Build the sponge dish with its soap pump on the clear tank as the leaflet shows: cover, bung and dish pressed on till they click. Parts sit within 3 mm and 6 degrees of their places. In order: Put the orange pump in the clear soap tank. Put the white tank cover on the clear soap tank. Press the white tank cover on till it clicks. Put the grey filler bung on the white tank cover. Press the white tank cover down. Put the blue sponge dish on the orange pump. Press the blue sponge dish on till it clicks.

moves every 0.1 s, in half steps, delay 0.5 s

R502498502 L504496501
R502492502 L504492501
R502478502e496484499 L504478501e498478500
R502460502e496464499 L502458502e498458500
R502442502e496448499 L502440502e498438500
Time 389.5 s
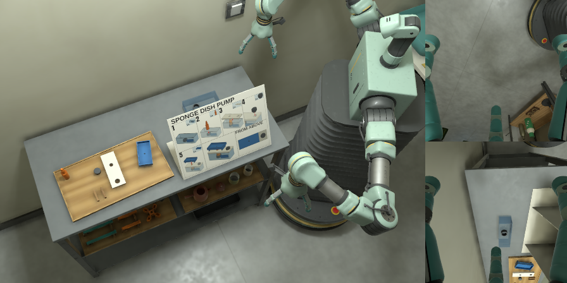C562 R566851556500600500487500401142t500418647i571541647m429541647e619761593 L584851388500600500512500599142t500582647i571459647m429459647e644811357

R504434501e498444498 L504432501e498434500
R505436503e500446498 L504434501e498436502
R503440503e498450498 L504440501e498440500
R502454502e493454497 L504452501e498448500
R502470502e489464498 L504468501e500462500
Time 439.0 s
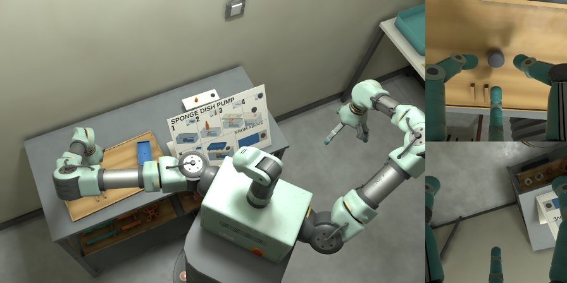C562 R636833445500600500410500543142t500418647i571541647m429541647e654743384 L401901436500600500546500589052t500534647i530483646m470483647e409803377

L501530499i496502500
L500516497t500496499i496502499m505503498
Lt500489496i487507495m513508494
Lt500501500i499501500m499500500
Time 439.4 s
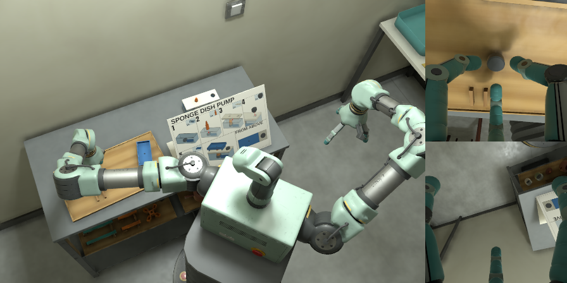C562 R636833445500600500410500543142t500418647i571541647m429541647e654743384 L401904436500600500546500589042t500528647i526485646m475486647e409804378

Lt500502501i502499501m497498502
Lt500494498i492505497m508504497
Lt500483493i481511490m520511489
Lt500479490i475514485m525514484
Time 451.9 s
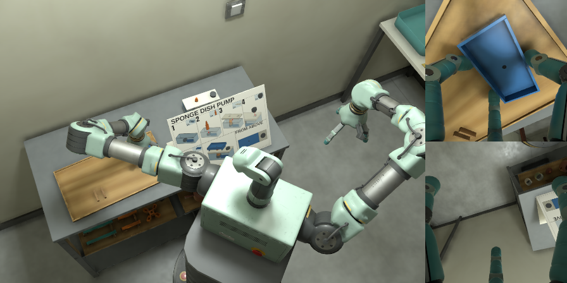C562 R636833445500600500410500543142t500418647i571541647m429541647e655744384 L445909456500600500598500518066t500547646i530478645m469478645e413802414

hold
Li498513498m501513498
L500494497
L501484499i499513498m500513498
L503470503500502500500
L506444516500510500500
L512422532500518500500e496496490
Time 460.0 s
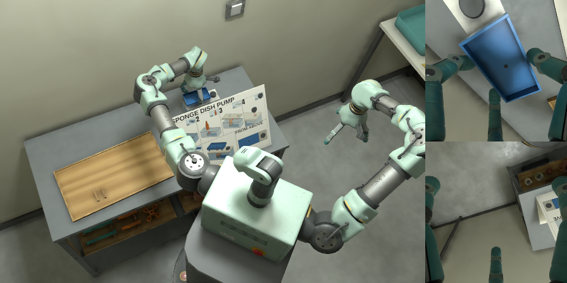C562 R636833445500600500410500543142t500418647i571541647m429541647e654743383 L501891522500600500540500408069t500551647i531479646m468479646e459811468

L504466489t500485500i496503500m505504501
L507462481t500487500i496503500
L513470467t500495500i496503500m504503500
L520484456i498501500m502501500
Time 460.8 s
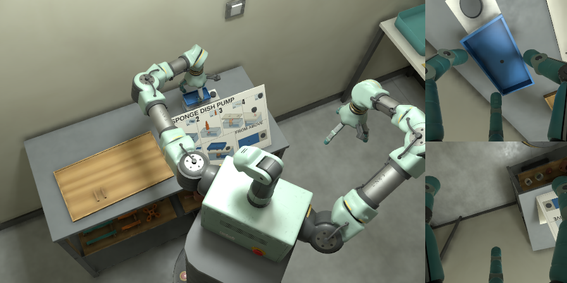C562 R636833445500600500410500543142t500418647i571541647m429541647e654743383 L501886519500600500540500408077t500546647i541476647m459477647e457808467

L502498496t500501500i502499500
hold
hold
L502506496
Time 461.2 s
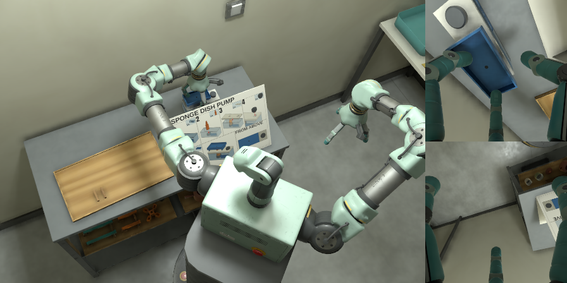C562 R636833445500600500410500543142t500418647i571541647m429541647e654743383 L504885514500600500540500408070t500543646i537479646m463479646e455808466

L502516496
L502526496
L501526499
L500524497
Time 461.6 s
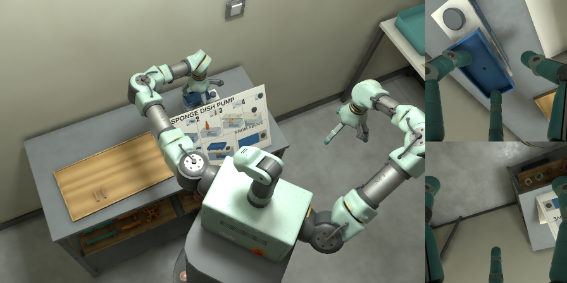C562 R636833445500600500410500543142t500418647i571541647m429541647e654743383 L504885513500600500540500408071t500544646i538478646m463478646e454808466

L500520497
L500520494
L499526496
Li501499501
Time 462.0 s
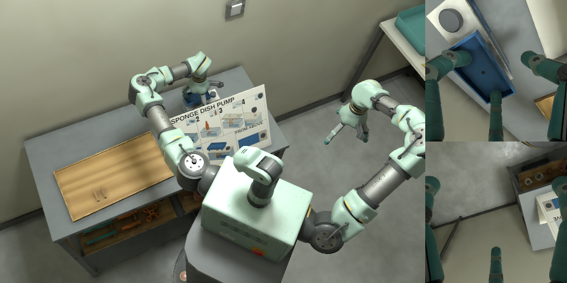C562 R636833445500600500410500543142t500418647i571541647m429541647e654743383 L504889513500600500540500408071t500544646i538478646m463478646e455809466

L497524497m501499502
Li502499502
hold
Li503499503m502499503
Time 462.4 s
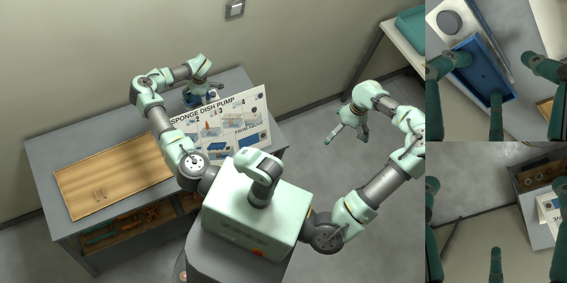C562 R636833444500600500410500543142t500418647i571541647m429541647e654743383 L505891513500600501540501408071t500544646i537478646m461478645e455811466

L495520494496500498500i504498502
L495514494i504498502m503498503
L495504494i505498502
L496490496
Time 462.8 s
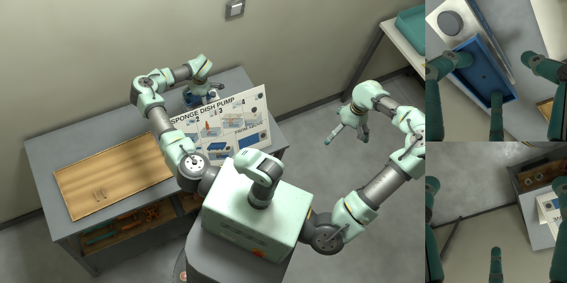C562 R636833445500600500410500543142t500418647i571541647m429541647e654744384 L505891514499600502540502408071t500544646i536479645m460479645e456811466

L497474497i505498501
L497446497i504498501
L495416497i500500499m500500499
L483394502i498501499m499501499
L471388510t500504501i501499499m495499499
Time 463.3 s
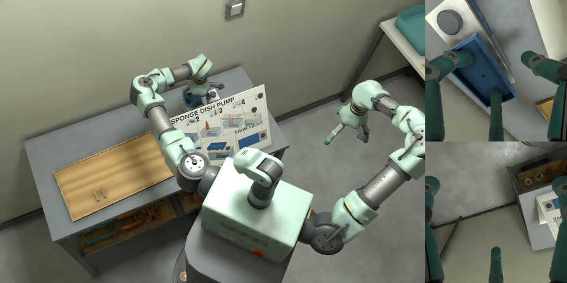C562 R636833445500600500410500543142t500418647i571541647m429541647e654744384 L505890513499600501540501409071t500544646i537478647m462478647e456811466

L461396516t500513500i509494499m488494499
L462408517t500520500i516490499m482490499
L469432514t500525500i521488500m478488500
L481452509t500526500i523487500m476487500
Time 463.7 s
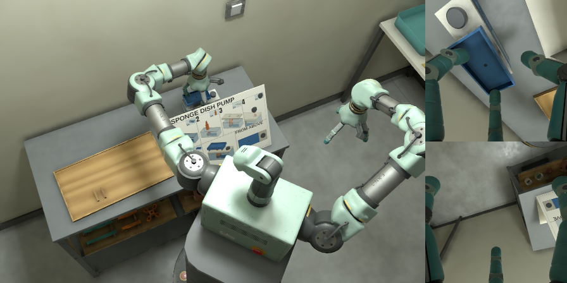C562 R636833445500600500410500543142t500418647i571541647m429541647e654743383 L503879514500600500540500408073t500544646i540477647m463477648e453805465

L491476502
Lt500509499m492495499
hold
L500496497
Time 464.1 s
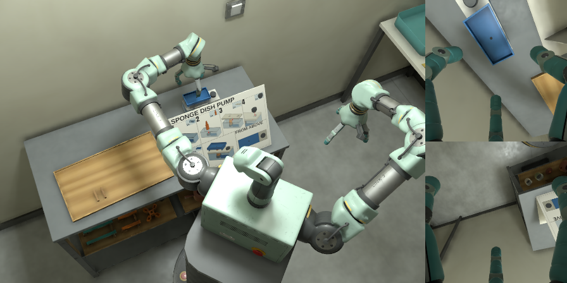C562 R636833445500600500410500543142t500418647i571541647m429541647e654743383 L497864516500600500540500408102t500560647i551471647m449470647e450799464

hold
hold
hold
hold
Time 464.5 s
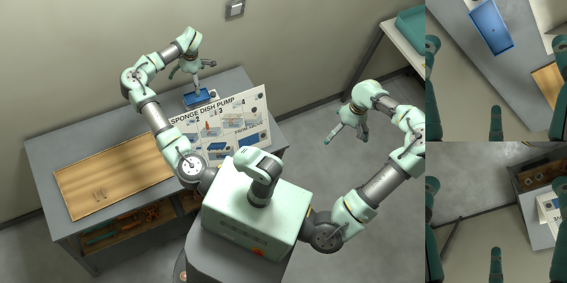C562 R636833445500600500410500543142t500418647i571541647m429541647e654743383 L495860518500600500540500408142t500582647i571459647m429459647e450796463

hold
hold
hold
hold
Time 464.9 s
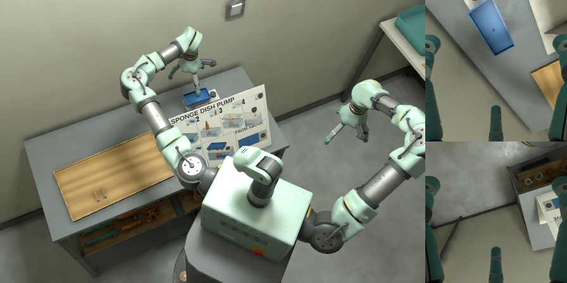C562 R636833445500600500410500543142t500418647i571541647m429541647e654743383 L495860518500600500540500408142t500583646i571459647m429459647e450796463

hold
hold
hold
hold
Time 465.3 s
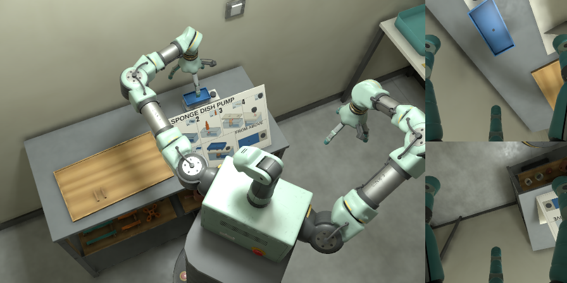C562 R636833445500600500410500543142t500418647i571541647m429541647e654743383 L495860518500600500540500408142t500582646i571459647m429459647e450796463

hold
hold
hold
hold
hold
L502496496
done
